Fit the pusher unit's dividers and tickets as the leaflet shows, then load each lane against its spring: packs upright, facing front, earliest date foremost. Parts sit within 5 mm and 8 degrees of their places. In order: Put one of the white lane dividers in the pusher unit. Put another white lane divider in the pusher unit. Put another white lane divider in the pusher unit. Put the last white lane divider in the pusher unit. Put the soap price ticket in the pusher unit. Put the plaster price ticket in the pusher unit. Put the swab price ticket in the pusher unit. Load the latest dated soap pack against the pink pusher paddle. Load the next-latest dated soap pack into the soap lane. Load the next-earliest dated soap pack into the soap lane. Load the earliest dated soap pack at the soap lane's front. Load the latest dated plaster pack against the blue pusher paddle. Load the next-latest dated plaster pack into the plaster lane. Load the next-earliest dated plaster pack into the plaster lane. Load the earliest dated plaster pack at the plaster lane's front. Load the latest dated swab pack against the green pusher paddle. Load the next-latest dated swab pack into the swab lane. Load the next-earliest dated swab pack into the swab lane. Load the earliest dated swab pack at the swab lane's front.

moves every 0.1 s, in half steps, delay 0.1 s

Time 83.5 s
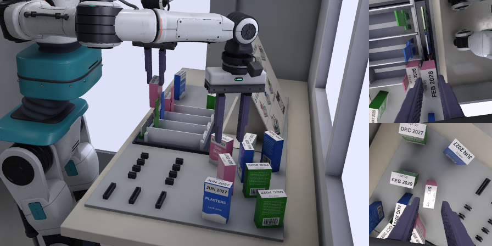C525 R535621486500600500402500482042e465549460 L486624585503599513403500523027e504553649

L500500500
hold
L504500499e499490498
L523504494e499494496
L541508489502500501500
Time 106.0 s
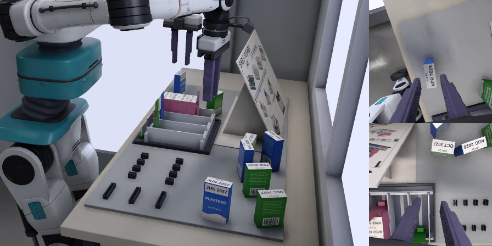C525 R530613530500600500447500415038e476544477 L506623640500600500593500463037e463557702

R560500418498580499500
R560500418500580500500
R557502421499576498500
R551506430499568498500
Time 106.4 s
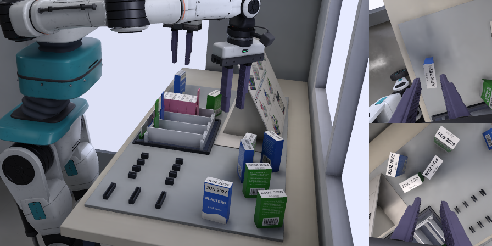C525 R541613514499600501411499455038e476545477 L507623640500600500593500463037e463557702

R535520452498546499500
R520532475498526499500
R509524490
hold
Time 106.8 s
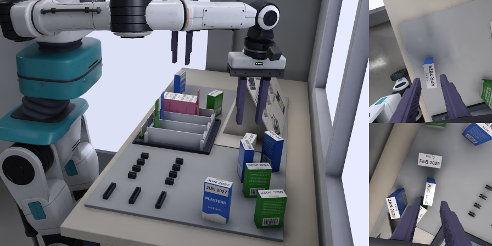C525 R549618502499600500400499493038e478549479 L507623640500600500593500463037e463557702

hold
hold
R500500500500500500500 L500522500
L500546500
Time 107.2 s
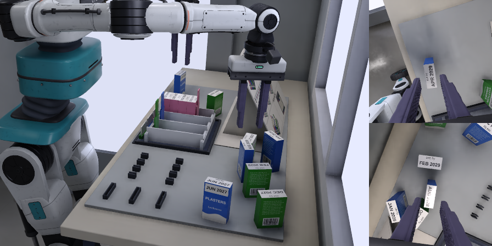C525 R549619502500600500400500492038e478549479 L507623640500600500593500463037e463557702

L498556499
L498554499
L500548500
L500540500
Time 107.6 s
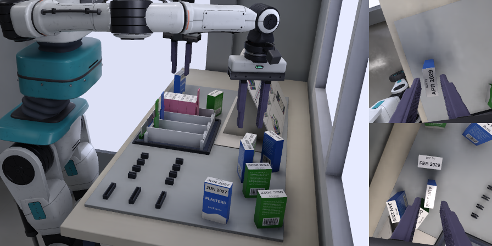C525 R549619502500600500400500492038e478549479 L506634640500600500593500463037e464560702

L500524500
hold
hold
L500498500500500500484
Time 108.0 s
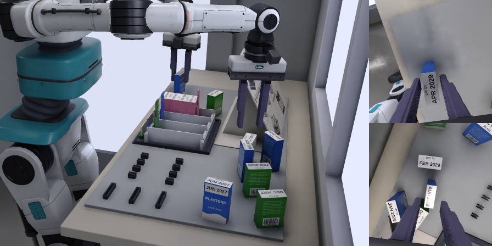C525 R549619502500600500400500492038e478549479 L506640640500600500593500463037e464561701

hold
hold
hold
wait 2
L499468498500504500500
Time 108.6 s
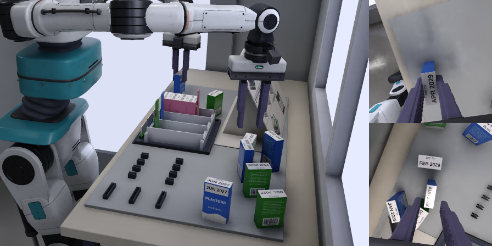C525 R549619502500600500400500492038e478549479 L506639640500600500593500463023e464561701

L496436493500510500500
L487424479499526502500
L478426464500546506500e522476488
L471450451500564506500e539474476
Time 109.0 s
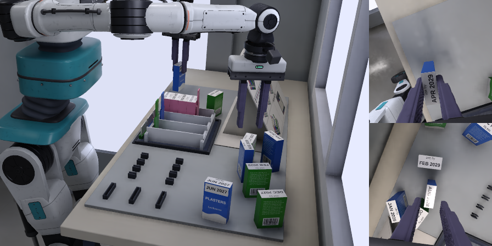C525 R549619502500600500400500492038e478549479 L504626637499600500586501450024e466557700

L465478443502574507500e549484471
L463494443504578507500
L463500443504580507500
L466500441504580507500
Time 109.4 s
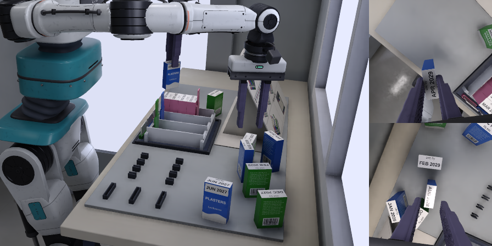C525 R549619502500600500400500492038e478549479 L497621626496600503552505415023e475555695

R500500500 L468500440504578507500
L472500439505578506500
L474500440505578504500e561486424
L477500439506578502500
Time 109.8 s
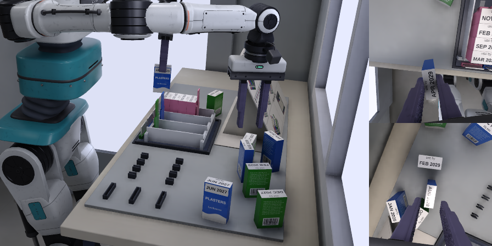C525 R549619502500600500400500492038e478549479 L490621613495599511492510401023e489554681

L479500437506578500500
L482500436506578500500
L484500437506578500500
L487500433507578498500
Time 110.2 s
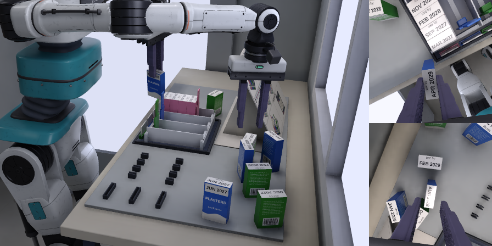C525 R549619502500600500400500492038e478549479 L485621598505598518431516430023e502551656

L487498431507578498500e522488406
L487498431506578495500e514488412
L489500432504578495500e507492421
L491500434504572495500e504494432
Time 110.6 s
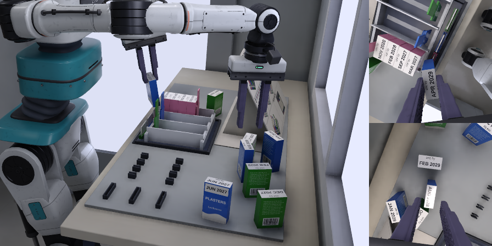C525 R549619502500600500400500492038e478549479 L482621584516597517405520476023e505550639

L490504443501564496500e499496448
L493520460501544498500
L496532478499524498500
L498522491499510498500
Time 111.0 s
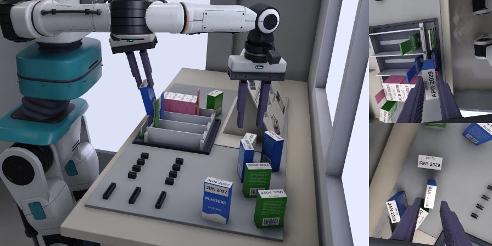C525 R549619502500600500400500492038e478549479 L480623572526596509405523522023e506549627

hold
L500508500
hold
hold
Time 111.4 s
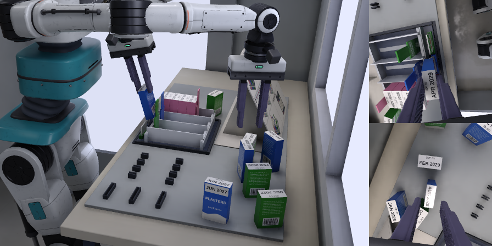C525 R549618502500600500400500492038e478549479 L479625571528596507407525526023e506550625

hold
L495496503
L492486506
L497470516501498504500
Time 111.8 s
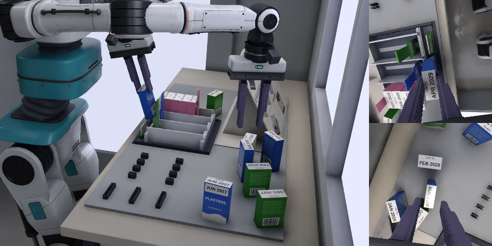C525 R549619502500600500400500492038e478549479 L479625571527596507407525526023e506550625

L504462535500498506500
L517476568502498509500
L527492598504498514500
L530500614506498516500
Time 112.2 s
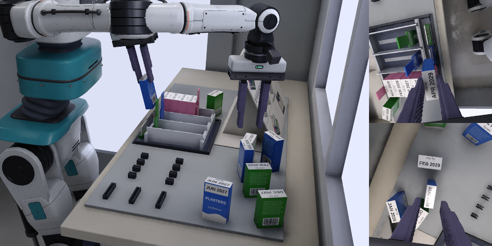C525 R549619502500600500400500492038e478549479 L480619579523597508405520525023e505548637

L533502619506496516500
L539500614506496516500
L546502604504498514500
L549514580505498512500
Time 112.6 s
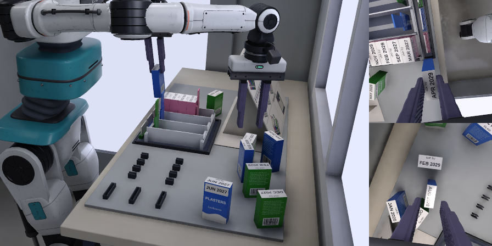C525 R549619502500600500400500492038e478549479 L490619607509599512403506524023e492553677

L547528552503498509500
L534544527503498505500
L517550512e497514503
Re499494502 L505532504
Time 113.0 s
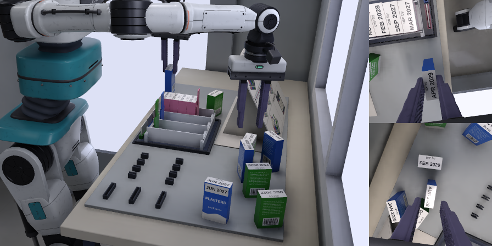C525 R549619502500600500400500492038e478549479 L498625617502599513403499523023e488557683

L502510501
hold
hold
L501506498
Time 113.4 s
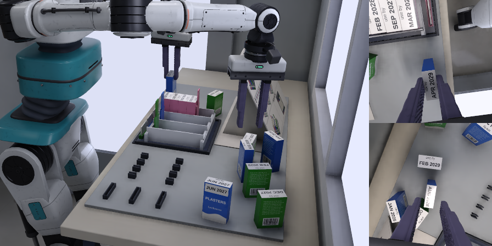C525 R549619502500600500400500492038e478548479 L498629618503599514403499523023e488558683

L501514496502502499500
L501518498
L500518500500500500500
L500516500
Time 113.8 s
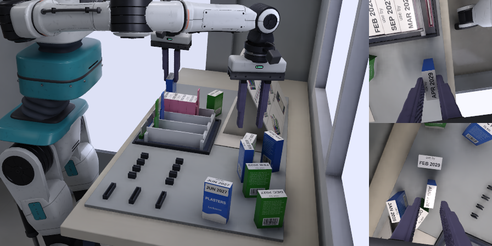C525 R549619502500600500400500492038e478548479 L498632617503599515403500523023e489559682

L500514500500500500515
hold
L500502500
hold
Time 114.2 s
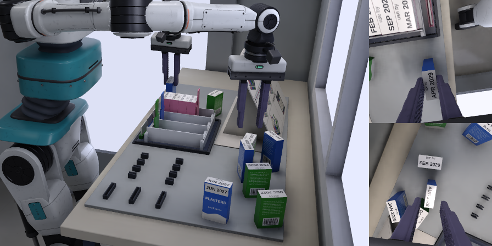C525 R549619502500600500400500492038e478548479 L499635617503599515403500523038e489560682

hold
hold
hold
L500474500496500501500
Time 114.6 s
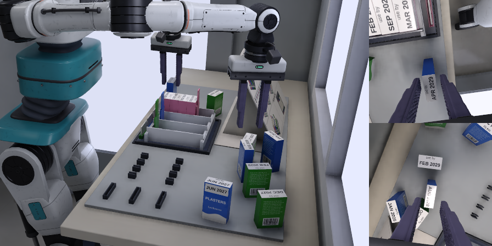C525 R549619502500600500400500492038e478548479 L498635617503599515403500523038e489560682

L501450498489500501500
L499444498482500503500
L497454497477500506500
L499474498484500504500
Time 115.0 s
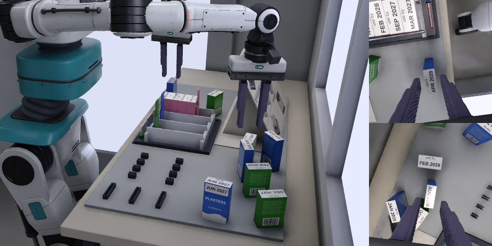C525 R549619502500600500400500492038e478548479 L498626617502600507403500523038e484557686

hold
hold
hold
hold
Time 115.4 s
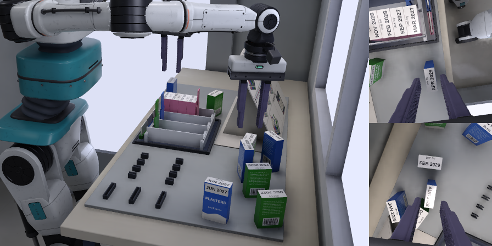C525 R549619502500600500400500492038e478548479 L498623617500600500403500523038e481557690

hold
hold
L500502500
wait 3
L501484504
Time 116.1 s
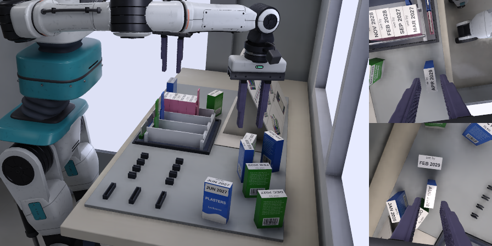C525 R549619502500600500400500492038e478548479 L498623617500600500403500523038e481557690

L502474507
L505496510
L505520512
L503520509
